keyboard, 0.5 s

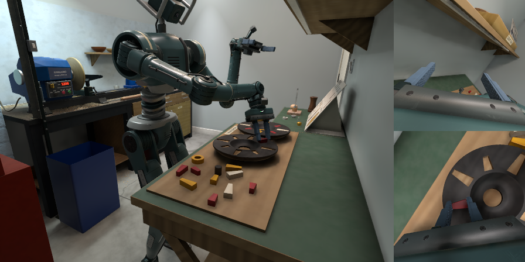R 279 308 876, 14 89 -44, -96 0 -29, 34. L 295 -61 1067, 40 7 -91, -89 -22 -41, 110. Base. Camera 1228, 0 31 95, 100 -1 0

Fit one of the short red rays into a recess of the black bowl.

R> f5 x34
